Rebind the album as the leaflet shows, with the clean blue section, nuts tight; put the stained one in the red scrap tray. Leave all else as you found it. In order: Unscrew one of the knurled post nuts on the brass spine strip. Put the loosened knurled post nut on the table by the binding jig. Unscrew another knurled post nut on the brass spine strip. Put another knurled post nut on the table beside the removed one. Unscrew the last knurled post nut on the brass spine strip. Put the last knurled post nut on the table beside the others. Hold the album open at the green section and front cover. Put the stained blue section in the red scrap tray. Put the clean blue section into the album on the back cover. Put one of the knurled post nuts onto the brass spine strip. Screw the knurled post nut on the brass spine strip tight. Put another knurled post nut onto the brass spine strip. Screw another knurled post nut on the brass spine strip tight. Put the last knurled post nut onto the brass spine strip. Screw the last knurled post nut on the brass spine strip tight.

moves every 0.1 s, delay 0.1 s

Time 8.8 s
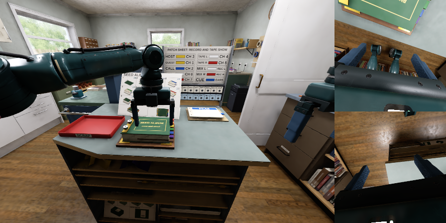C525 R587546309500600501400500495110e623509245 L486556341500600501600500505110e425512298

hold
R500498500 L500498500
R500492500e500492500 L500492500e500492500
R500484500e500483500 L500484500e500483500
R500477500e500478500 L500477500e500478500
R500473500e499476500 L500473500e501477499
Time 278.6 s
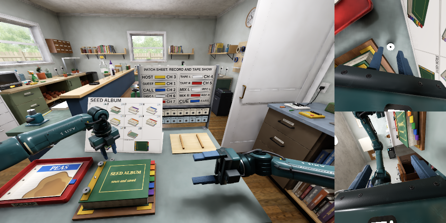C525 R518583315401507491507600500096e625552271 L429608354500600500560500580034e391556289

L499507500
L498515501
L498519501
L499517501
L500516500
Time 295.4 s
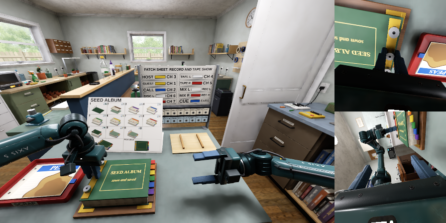C525 R518582315401508491508600500096e625552272 L430600321499600500401499513019e376554272

L505500504501562500500
L505500503501562500500
L505500502501562500500
L506500501501562500500
L506500500501562500500
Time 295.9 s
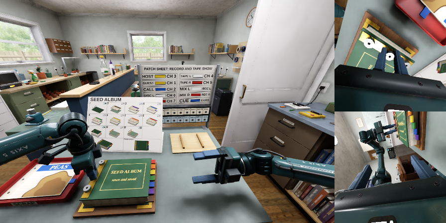C525 R518582315401508491508600500096e626552271 L430600321498600500468499595019e376554271

L507500499500562499500e500498500
L507500498499563499500e500496501
L506500498500563500500
L505500498500562500500
L505500497499561500500
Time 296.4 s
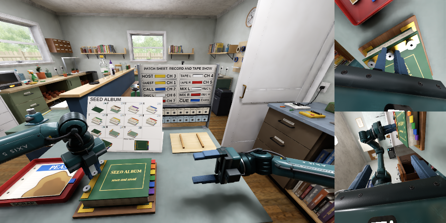C526 R518581314401508491508600500096e625552271 L430600322498600502579500561019e376553271

L504500496499561501500
L503500496499561501500
L502500496499562501500
L502500497499557501500e500498500
L501500497500537501500
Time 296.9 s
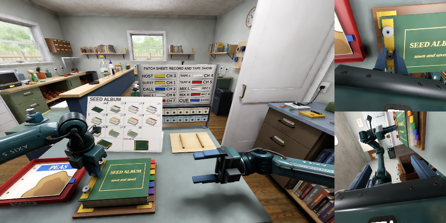C526 R518581314401507491507600500096e625552271 L431600322500600501590501457019e376553271

L500500497500512501510
L500500498499479500507
L500500499499453499500
L499500500499441499500
L500500500499438499500e500499501
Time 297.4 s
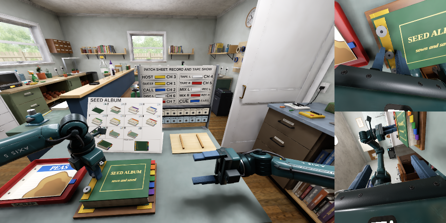C525 R518582314401507491507600500096e625552271 L431601322500600501598500478026e376554272

L500500500500438499500
L500500500500438499500
L500500499499439499500
L500500500499439498500
L500500500500439498500
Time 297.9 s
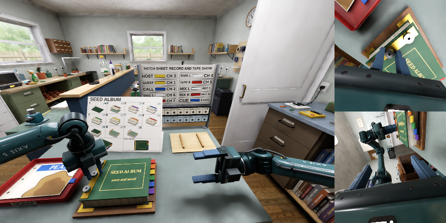C525 R518581315401507491507600500096e625552271 L431600321499600501562500579026e376553272

L500500500500439499500e499497499
L500500500499439499500
L500500500500438499500
L500501500500439499500
L500500500500439499500
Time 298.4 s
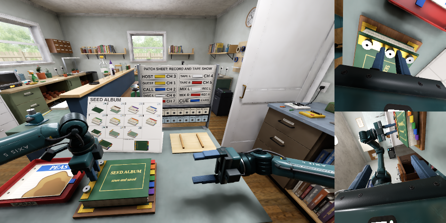C525 R518582315401507491507600500096e625552271 L431600321499600501456499590026e376554272

L500500500499438498500
L500500500500439498500
L500500500500439499500
L500500500499440499500e501499501
L500500500499439499500
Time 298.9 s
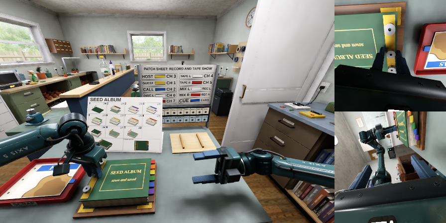C525 R518582315401507491507600500096e625552271 L431600321499600501400499499026e376555272

L500500500500439499500
L500500500500438499500
L500500500499438499500
L500500500499439499500e499498500
L500500500500440499500
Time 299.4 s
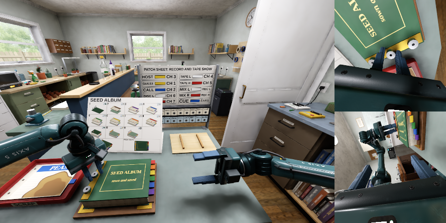C525 R518582315401507491507600500096e625552271 L431601321499600501457500410026e376556272

L500499500500439499500
L500500500499443498500
L500501500500464499500
L500500500500486500500
hold
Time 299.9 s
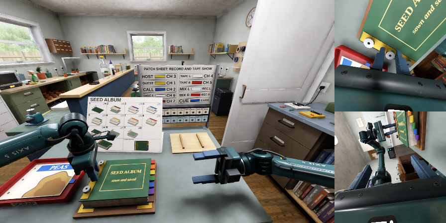C525 R518582315401507491507600500096e625552271 L431600322499600501541501409026e376556272

hold
L500500500500501500489
L500500500500506500500
L500500500500526500500
L500500500500547501500
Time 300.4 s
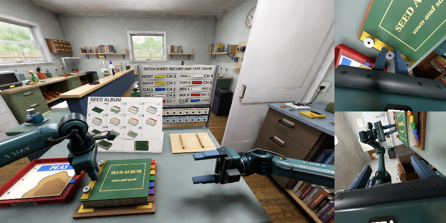C525 R518582315401507491507600500096e625552271 L431600321499600501528501404020e376556272

L500500500501559501500
L500500501501561501494
L500500501501561501500e500497500
L500500501501561501500
L500500502501561501500
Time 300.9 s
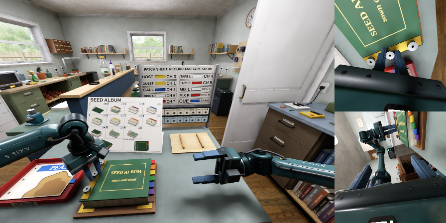C525 R518582315401507491507600500096e625552271 L431601321500600500427500431020e376556272

L500500502502560501500
L501500502502561501500
L501500502501562501500
L502500501500561501500e500497501
L502500501501561501500
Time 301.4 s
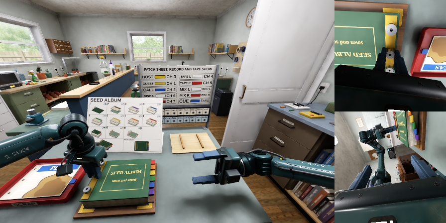C525 R518582315401507491507600500096e625552271 L431601321499600500406499535019e376555272

L502500501501561501500
L502500501501562501500
L502500501501561501500
L502500501501561501500
L502500501501561501500e499495500
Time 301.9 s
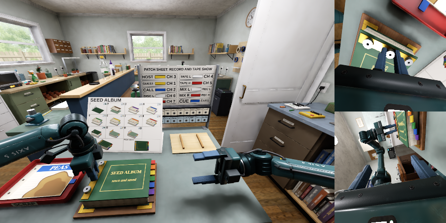C525 R518582315401507491507600500096e625552271 L431601321499600501479499598019e376555272

L502500501501561501500
L502500501501561501500
L501500501501561501500
L501500501500561501500
L501500501500561501500
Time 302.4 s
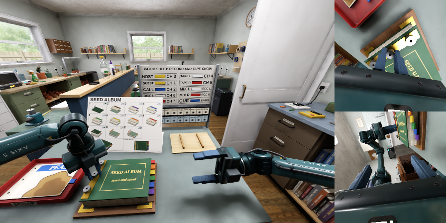C525 R518582315401507491507600500096e625552271 L431600321499600501579500562019e376553272

L502500501501562501500
L502500501501561501500
L501500501501561501500
L501500501501557501500
L501500501500536501500e500495501
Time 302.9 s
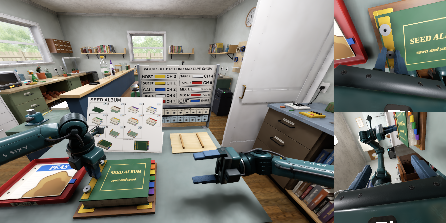C525 R518582315401507491507600500096e625552271 L431600321499600501590501456019e376553272

L501500501500511500510
L501500501500478500507
L501500500500453499500
L500500499500441499500
L500500499500439499500
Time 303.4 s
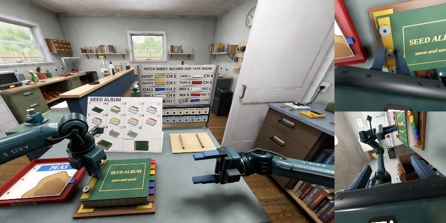C525 R518582315401507491507600500096e625552271 L431600322500600501598501478026e376553272

L500500500500439499500
L500500500499439499500
L500500500499439498500
L500500500500439498500e500500499
L500500500500439499500
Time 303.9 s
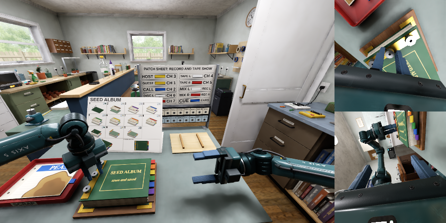C525 R518582315401507491507600500096e625552271 L431600321500600501562500579026e376554272

L500500500500438499500
L500501500500438499500
L500500500500439499500e499498500
L500500500499439498500
L500499500499439498500
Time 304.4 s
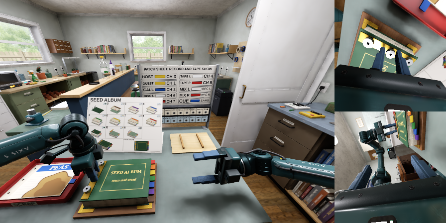C525 R518582315401507491507600500096e625552271 L431600321499600501456499590026e376554272

L500500500500439499500
L500501500500439499500
L500500500500439499500
L500499500499439499500
L500500500499439499500e500499500
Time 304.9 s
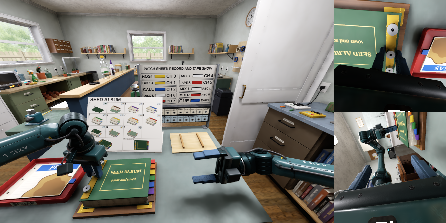C525 R518581315401507491507600500096e625552271 L431600321499600501401499488026e376555272

L500501500500440499500
L500501500500439499500
L500500500500439498500
L500499500499438498500
L500500500499439499500e500498501
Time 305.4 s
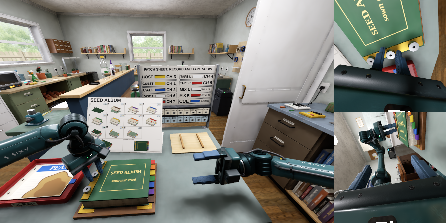C525 R518582315401507491507600500096e625552271 L431601321500600501468501405026e376556271

L500501500499439499500
L500500500500443499500
L500500500500464499500
L500500500500486500500
hold
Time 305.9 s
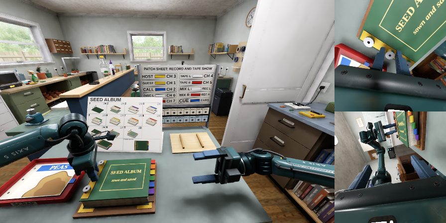C525 R518582315401507491507600500096e625552271 L431600322499600501543501410026e376556272

hold
L500499500500501500489
L500499500500505500500
L500500500500526500500
L500500500500548501500
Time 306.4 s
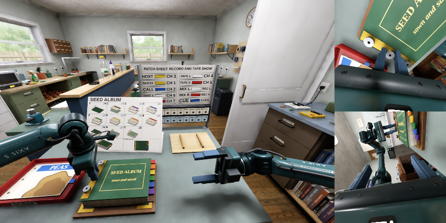C525 R518582315401507491507600500096e625552271 L431600321499600501528501404020e376555271

L500500500500558501500
L500500500501561501494
L500500501501561501500
L500500501501561502500e500495501
L500500501501562501500
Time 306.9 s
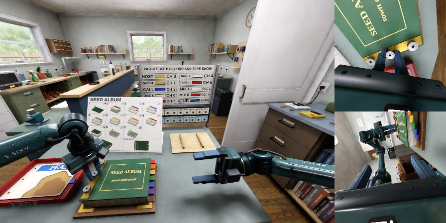C525 R518582315401507491507600500096e625552271 L431600321499600500436500423020e376556272

L501500501501560501500
L501500501501561501500
L501500502501561501500
L501500502501561501500
L501500501501560501500
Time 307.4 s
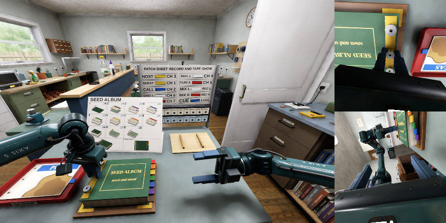C525 R518582315401507491507600500096e625552271 L431600321499600500403499525020e376554272

L502500501501560500500
L501500500500561501500e500498500
L501500500500561501500
L501500500501561501500
L501500500501561501500
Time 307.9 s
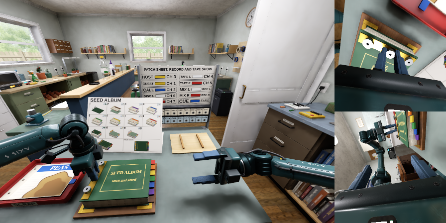C525 R518582315401507491507600500096e625552271 L431601321500600501490499600019e376555271

L501500500501561501500
L501500501501561501500e499495500
L501500501501562501500
L501500501501562501500
L501500501501562501500
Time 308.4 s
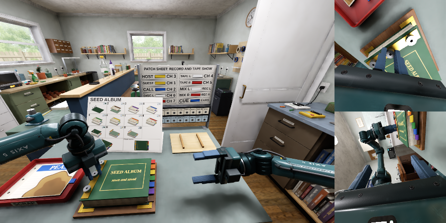C525 R518582315401507491507600500096e625552271 L431600321500600500579500561019e376553272

L501500501501560501500
L501500501501561501500
L501500501501561501500
L501500501501557501500
L502500501501537501500
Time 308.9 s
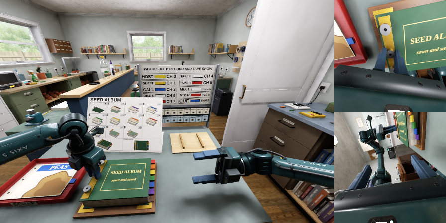C525 R518582315401507491507600500096e625552271 L431600321500600500590501456019e376553271

L502500501501510501510
L502500501500478500507
L502500501500453499500e500498500
L500500500500441499500
L499500500500439499500
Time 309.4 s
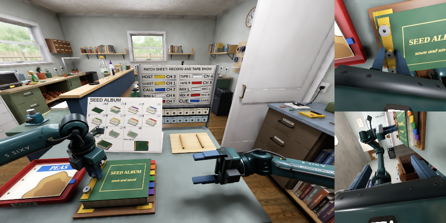C525 R518583315401507491507600500096e625552271 L431602322499600501599501489026e376554272

L499501500500438498500
L500500500500438498500
L500500499499439499500e499498500
L500500500499439499500
L500500501500439499500
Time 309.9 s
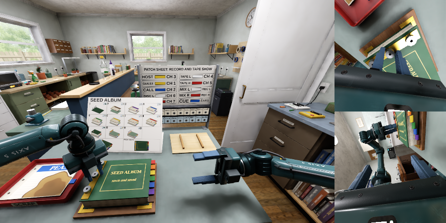C525 R518582315401507491507600500096e625552271 L431600322499600501553500585026e376553272

L500500500500439499500
L500500499500439499500
L500500500500439498500
L500500500500439498500
L500500500499439499500e500499500
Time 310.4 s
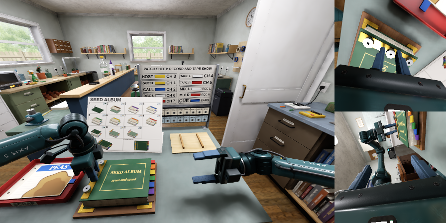C525 R518582315401507491507600500096e625552271 L431601321499600501447499585026e376555271

L500500500499438499500
L500500500500439499500
L500500500500439499500
L500500500500438499500
L500500500500439499500e499498500
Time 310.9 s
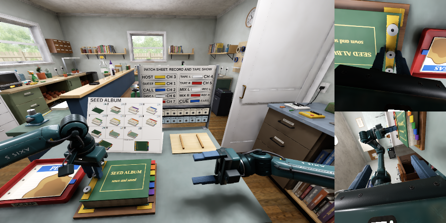C525 R518583314401507491507600500096e625552271 L431601321499600501400499499026e376556272

L500500500500440498500
L500499500499439498500
L500500500499439499500
L500501500499438499500
L500500500500439499500
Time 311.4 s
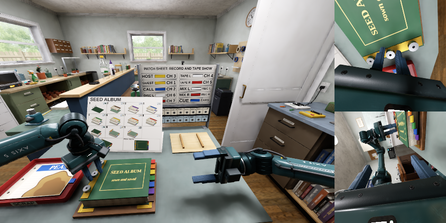C525 R518581315401507491507600500096e625552271 L431600321499600501457500409026e376555272

L500500500500439499500
L500500500499444499500
L500500500499464499500e500498500
L500500500500486500500
hold
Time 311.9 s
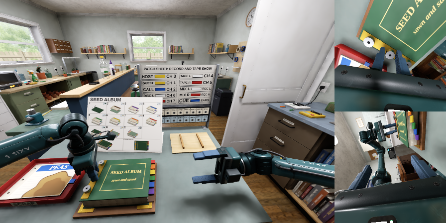C525 R518582315401507491507600500096e625552271 L431601322499600501542501409026e376556272

L501500500500500500500
hold
L500500500500500500489
L499500500500501500500
L500500500500505500500
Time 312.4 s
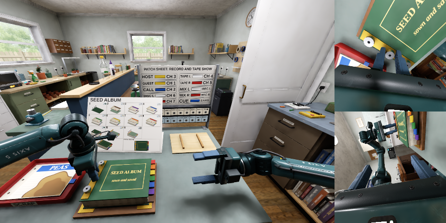C525 R518582314401507491507600500096e625552271 L431601322499600501543501410021e376556272

L500500500500526500500
L500500500500548501500
L500500500500559501494
L500500500501561501500
L500500500501561501500
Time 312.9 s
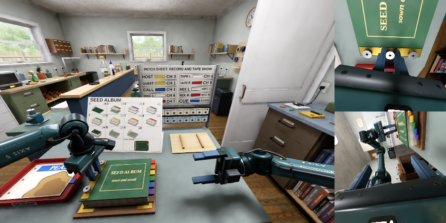C525 R518582315401507491507600500096e625552271 L431601321500600500475500403020e376556272

L500500501501561501500
L500500501501561501500e499495500
L500500501501561501500
L500500501501561501500
L501500502501561501500
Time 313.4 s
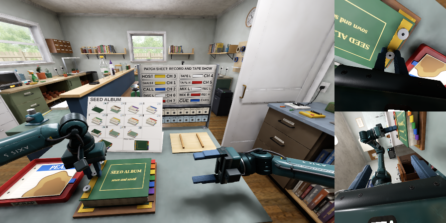C525 R518581315401507491507600500096e625552271 L431600321499600500400499491020e376554272

L501500502501561501500
L501500502501562501500
L502500501501561500500
L501500500501561501500
L501500500501560501500e499496499
